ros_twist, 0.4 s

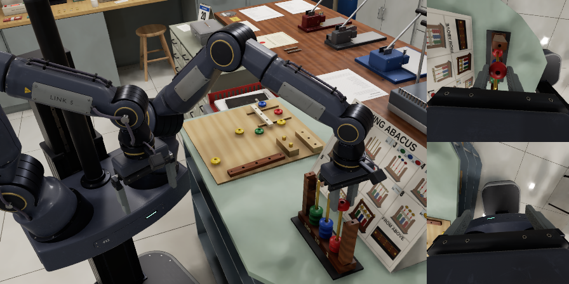R 308 16 1040, 0 0 -100, 0 -100 0, 110. L 558 383 938, 0 -1 -100, -35 -94 1, 34. Base. Camera 927 -244 1613, -67 48 -57, 63 77 -9

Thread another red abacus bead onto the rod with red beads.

right_twist: {linear: {x: 0.000, y: 0.000, z: 0.000}, angular: {x: 0.00, y: 0.00, z: 0.00}}
right_gripper: {position: 0.110}
left_twist: {linear: {x: 0.000, y: 0.000, z: -0.142}, angular: {x: 0.00, y: 0.00, z: 0.00}}
left_gripper: {position: 0.000}
cmd_vel: {linear: {x: 0.000, y: 0.000}, angular: {z: 0.000}}
